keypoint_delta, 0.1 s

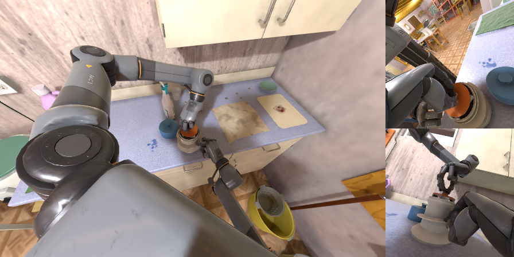R 34 583 323, -59 55 59, -7 -76 64, 0, tips 24 44 81, 24 50 125, 6 44 75, -13 40 67. L -24 487 372, 0 100 -1, 46 1 89, 19, tips 18 -26 123, 25 -59 124, 6 -63 124, -13 -42 57. Base. Head 30 54. Camera 644, 0 81 59, 100 0 0

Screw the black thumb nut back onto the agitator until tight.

R500505501500501499500501499t500500500i500498498m500499500r500499500 L502502501502500481498501524t501482495i499508497m500508497r500500500 B500500500
